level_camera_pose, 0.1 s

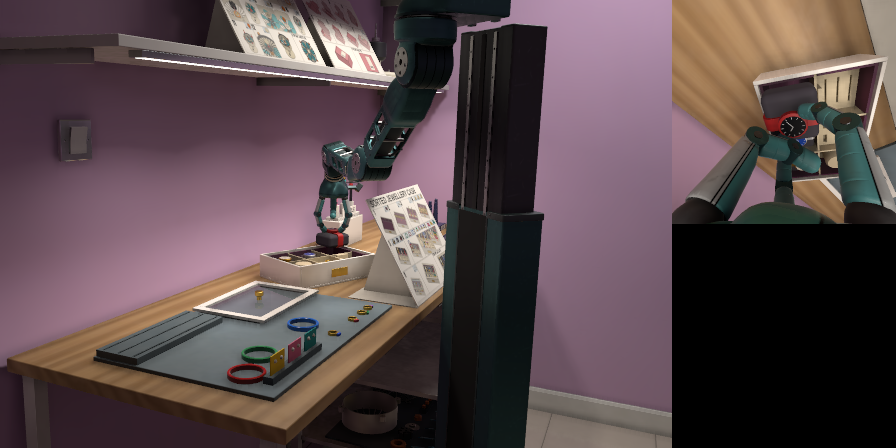R -2 358 1987, -1 100 1, -1 1 -100, 40, tips 0 30 107, 24 14 154, -24 14 154. Base. Camera 489, 0 17 98, 100 -2 0
R500589747499600501499501400040t500500500i500500500m500500500 B500500500

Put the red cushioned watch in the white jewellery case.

R499591746499600501498501400025i482489492m519489491
